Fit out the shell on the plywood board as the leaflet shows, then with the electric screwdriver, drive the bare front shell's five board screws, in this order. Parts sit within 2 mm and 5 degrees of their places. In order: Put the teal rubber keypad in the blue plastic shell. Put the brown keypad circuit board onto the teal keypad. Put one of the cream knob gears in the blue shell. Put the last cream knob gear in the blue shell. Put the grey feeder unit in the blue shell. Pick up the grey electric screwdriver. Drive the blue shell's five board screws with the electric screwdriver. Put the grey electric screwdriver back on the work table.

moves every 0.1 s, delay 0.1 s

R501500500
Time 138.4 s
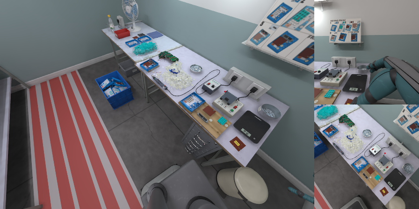C555 R620602247483563576590479538081t513490603i518589604m503590605e538543212 E560556

B500503500
B500509501
B500519503
B501529505
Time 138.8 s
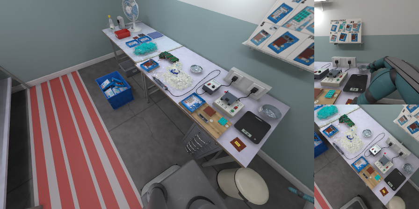C555 R619603248483563576590479538081t513490603i518589604m503590605e538543213 E560556

B501539507
B501548508
B500555509
B501562509
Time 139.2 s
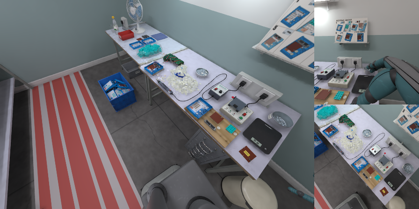C556 R612601250483563576590479538081t513490603i518589604m503590605e532541213 E560556

B501567510
B501571511
B501574512
B501575512
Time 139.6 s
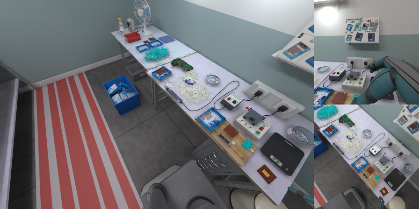C556 R619604251481563576589479540081t513490603i518589604m503590605e540545211 E560556

B501575512
B500573512
B500570511
B501566510
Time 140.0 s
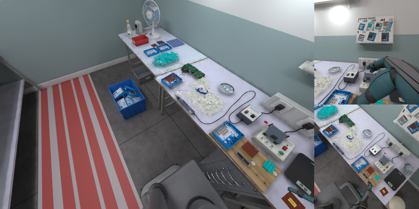C556 R615603247483563576590479537081t513490603i518589604m503590605e535543209 E560556

B501560510
B501553509
B501545507
B501536505
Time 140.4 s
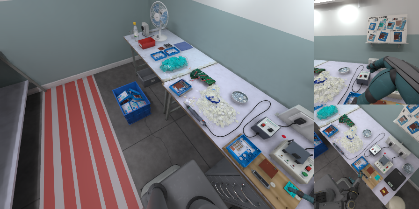C555 R616602248484563576590479537081t513490603i518589604m503590605e535543211 E560556

B500527504
B500517503
hold
hold
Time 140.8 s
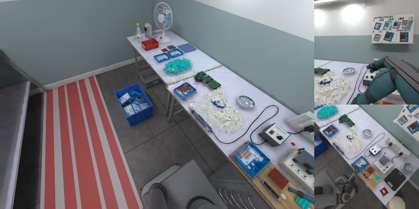C556 R614605247483563576590479538081t513490603i518589604m503590605e533546212 E560556

hold
hold
hold
R501502500
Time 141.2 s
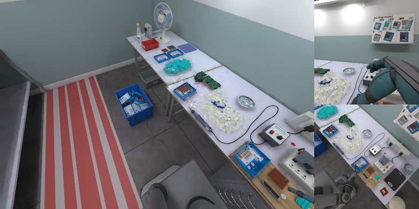C556 R614605247483563576590479538081t513490603i518589604m503590605e532546212 E560556

R501506500e500506500
R501513500e500514500
R501521500e499522500
R501527500e501525500
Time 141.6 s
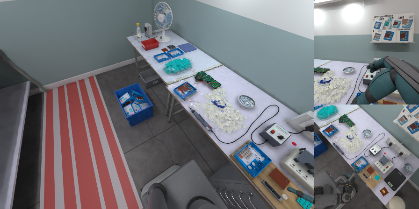C556 R614606247483563576590479538081t513490603i518589604m503590605e532546212 E560556

R501532500e503526500
R501532500e503526500
R501529500e502526500
R501526500e500526500
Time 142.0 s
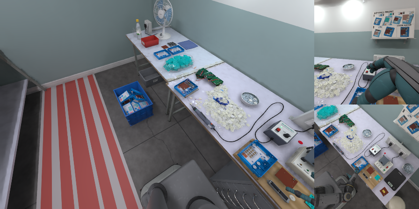C556 R621611246482563576590479539081t513490603i518589604m503590605e541549210 E560556

R501526500e500526500
R501526500e500526500
R501524500e499526500
R501525500e499526500
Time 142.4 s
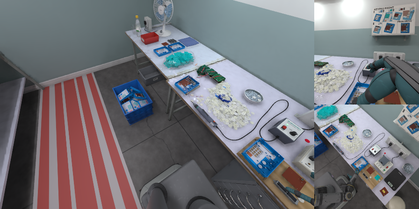C556 R621609245482563576590479538081t513490603i518589604m503590605e541546210 E560556

R500525500e499526500
R500526500e500526500
R501524500e499526500
R501526500e500526500
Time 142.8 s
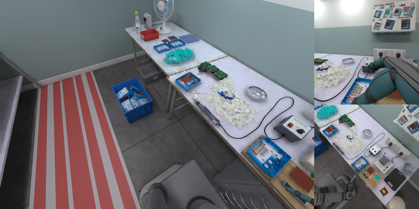C555 R618608244483563576590479538081t513490603i518589604m503590605e538546209 E560556

R501525500e499526500
R501521500e497526500
R501513500e496521500
hold
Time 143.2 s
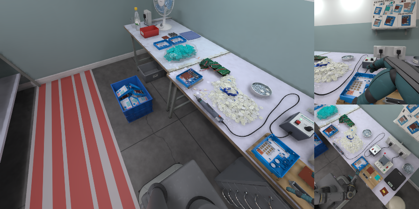C555 R620605247483563576590479538081t513490603i518589604m503590605e539544212 E560556

hold
hold
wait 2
E496499
E480497
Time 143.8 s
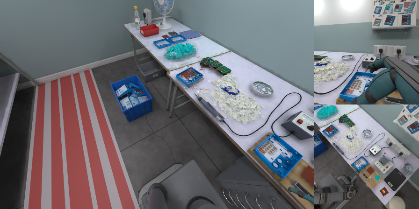C556 R616605243484563576590479537081t513490603i518589604m503590605e534546209 E560556

E454492
E421487
E389482
E363477
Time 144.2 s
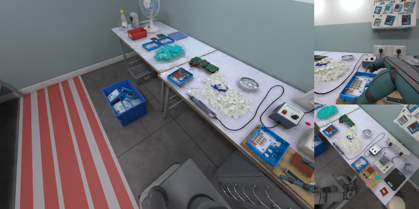C555 R617605255475563574586479547081t513490603i518589604m503590605e539546213 E552554

E343474
E332472
E331472
E339473
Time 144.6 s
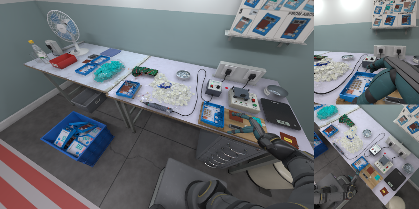C550 R585606312441563550549479584081t513490603i518589604m503590605e541547235 E518549

E356476
E380480
E411485
E446491
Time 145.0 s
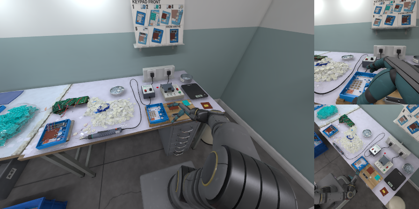C543 R516607350422563503487479597081t513490603i518589604m503590605e528548262 E482543

hold
hold
hold
hold
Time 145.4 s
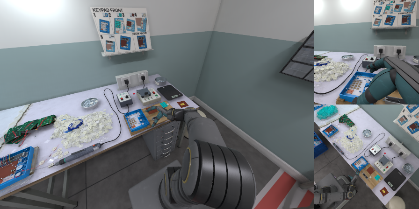C541 R491608348424563484464479591081t513490603i518589604m503590605e524549266 E471541

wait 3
R500502506500500497500
R499505519500500492500
R496508538500500484500
R491510557502501478500
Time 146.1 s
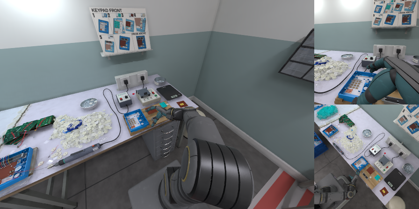C541 R491609350426565484463480591081t513490603i518589604m503590605e524549268 E471541

R484509570505501475500
R477506572509502477500
R475502564510502482500
R479500545509501488500
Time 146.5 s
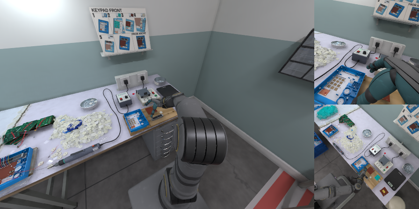C541 R487613372446583487458487590081t513490603i518589604m503590605e522549283 E471541

R487499525
R494499510503501497500
hold
hold
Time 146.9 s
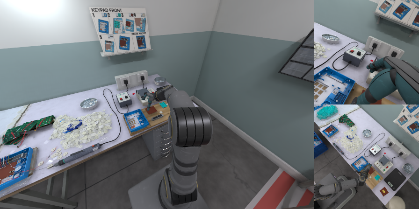C541 R481613383455589494457485589081t513490603i518589604m503590605e520550291 E471541

hold
R510504508501500497500t500501501i500499501m500498500
R520509517501499493500t500505501i500495501m500495500
R532515529501499487500t500504501i500495501
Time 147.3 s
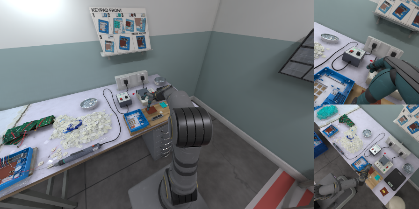C541 R482613384456590495458484589081t513490603i518589604m503589605e520550291 E471541

R539518536502499484500t500506501i500496500m500495500
R544520540503499482500i500500499m500496500
R545521540503499481500t500503500i500502499
R545521540503499481500i500503498
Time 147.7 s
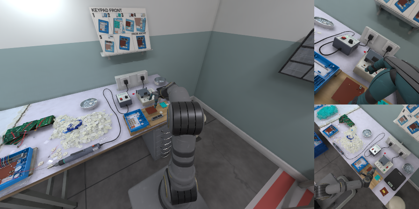C541 R494619395472596496454490588073t513496605i517580607m503583605e519554301 E471541

R543520539503499482500i500503498
R537517533502499484500i500503498
R528514526502499488500t500504501i500506499m500498500
R516508515501500493500t499500500m500499500
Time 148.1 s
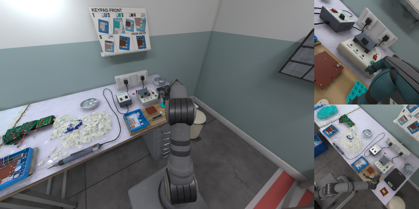C541 R510626408493600499451498587071t513497604i517579607m503582605e519560313 E471541

R507504507501500497500t500499500i500503498
Ri500499499m500501500
hold
hold
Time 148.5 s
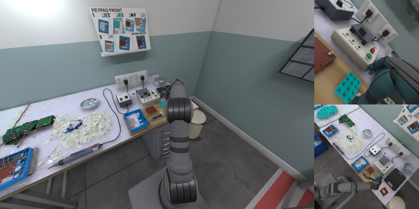C541 R514629412499600500451500587072t513497605i517582605m504581605e519562316 E471541

hold
hold
R500507500
R499515500500501499500
R499520499
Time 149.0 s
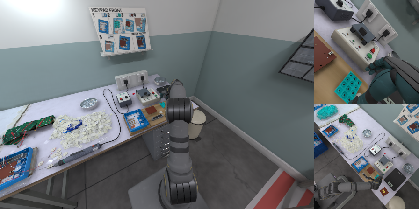C541 R514630412499600500451500587072t513497605i517582605m504582605e519562316 E471541

R499518499
R500515500
R500513500
R500509500
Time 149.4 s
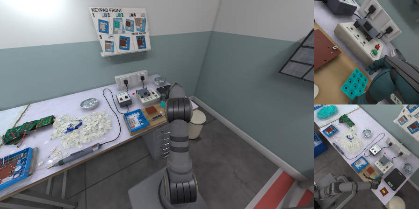C541 R514636412500600500452500588072t513497605i517582605m504582605e519563317 E471541

R500504500
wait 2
Rt500502500i500497500m500497500
Rt500505500i500495500m500495500
Ri500495500m500495500
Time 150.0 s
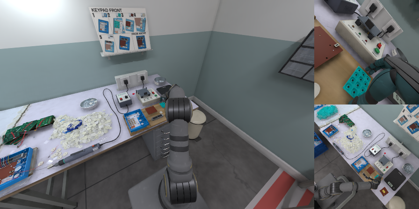C541 R514638412500600500452500588071t513497605i517581605m504581605e520564318 E471541

Rt500504500i500495500m500495500
Rt500504500i500495500m500495500
Rt500504500i500495500m500495500
Rt500504500i500495500m500495500
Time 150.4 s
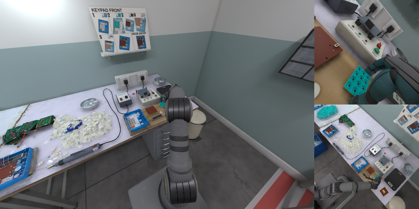C541 R514638412500600500452500588060t513503605i517575605m504575605e520564318 E471541

Rt500499500i500495500m500495500
Rt500503500i500498500m500499500
Rt500507500i500498500
hold
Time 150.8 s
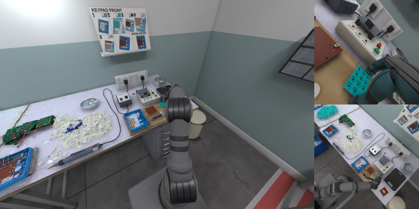C541 R514638412500600500452500588056t513502604i517571605m504571605e520564318 E471541

Rt500507500i500497500m500499500
Ri500496500m500497500
hold
hold
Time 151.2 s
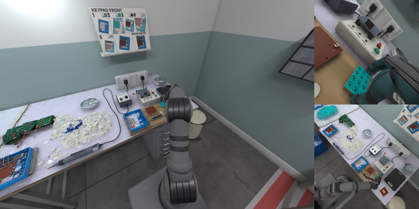C541 R514638412500600500452500588054t513505604i517571605m504572605e520564318 E471541

R500489500e495498497
R499478499
R492471495
R484474488
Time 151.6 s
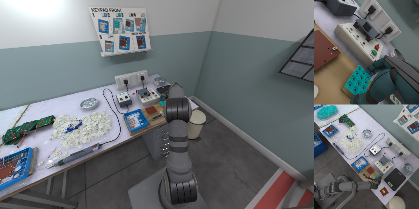C541 R514633412500600500452500588054t513505604i517571605m504572605e518563317 E471541

R470484478
R460492470
R453498464
R450500462
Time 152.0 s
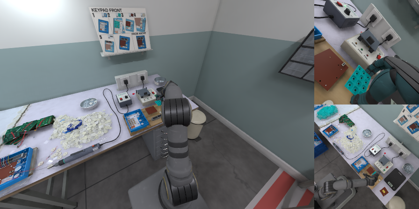C541 R503628404500600500452500588054t513505604i517571605m504572605e516558309 E471541

R450500461
R449500461
R449500461
R449500462
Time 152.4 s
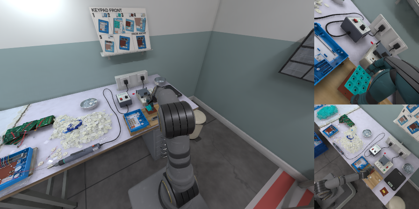C541 R486628390500600500452500588054t513505604i517571605m504572605e513553298 E471541

R449499462
R450500462
R453501464
R458504468
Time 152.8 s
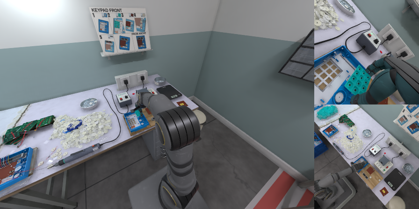C541 R469628377500600500452500588054t513505604i517571605m504572605e513551290 E471541

R471510478
R483516487
R494515496
hold
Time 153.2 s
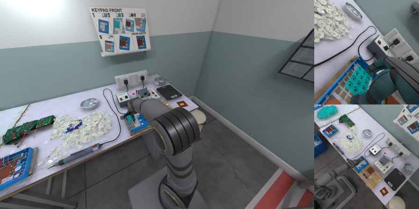C541 R459632369500600500452500588054t513505604i517571605m504572605e511550288 E471541

R500502500
hold
hold
R502504500
R502509499500501500500
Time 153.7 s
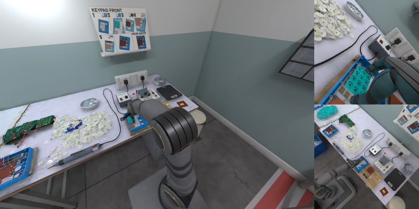C541 R459633369500600500452500588054t513505604i517571605m504572605e511551288 E471541

R503512499
R501510500
R501506501
hold
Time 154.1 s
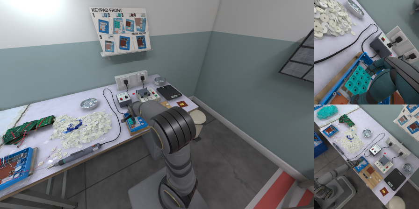C541 R459636369500600500453500588054t513505604i517571605m504572605e510551289 E471541

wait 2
Rt500503500i500498500m500499500
Rt500499500i500499500m500499500
Ri500501500m500501500
Rt500499500i500502500m500502500
Rt500498500i500503500m500503500
Rt500497500i500503500m500504500
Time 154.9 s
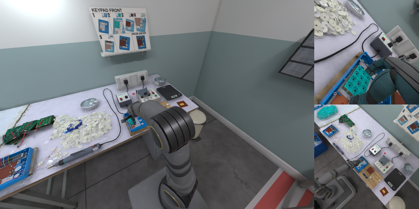C541 R459637369500600500453500588057t513503604i517572605m504573605e510551289 E471541

Rt500497500i500503500m500504500
hold
hold
Ri500501500
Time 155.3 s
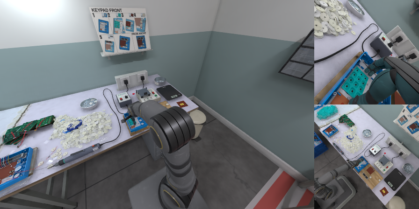C541 R459637369500600500453500588064t513500604i517577605m504577605e510551289 E471541

Rt500501500i500502500
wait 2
R500490500
R501480501500499500500
R505474505500494500500
R509478511500488500500
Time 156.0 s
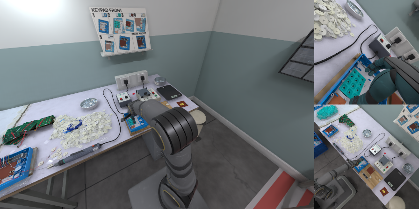C541 R459633369500600500452500588064t513501604i517578605m504577605e511551288 E471541

R515486519499478500500
R520494525499471500500
R524498531500464500500
R525499533501461501500
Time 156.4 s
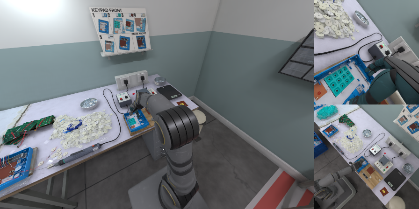C541 R465628375501600499431501573064t513501604i517578605m504577605e512551291 E471541

R526499535501458501500
R527499535500458501500
R527500536500458501500
R527500535500458501500
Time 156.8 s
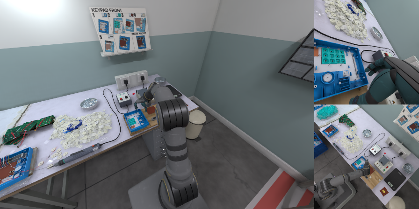C541 R473628387500600500405500531064t513501604i517578605m504577605e512557306 E471541

R526501532500461500500
R523501529500465500500
R520501526500469500500
R516501522500474500500
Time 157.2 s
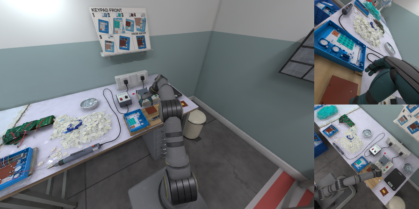C541 R482628398500600500401500486064t513501604i517578605m504577605e514572326 E471541

R512501514500482500500
R507502506500490499500e503561521
R503501500e501535510
Re500515503
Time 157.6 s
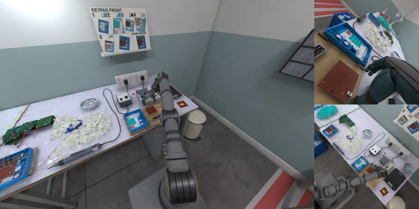C541 R486628403500600500406500465064t513501604i517578605m504577605e516597339 E471541

R499500499500500500500
hold
hold
R500500500
hold
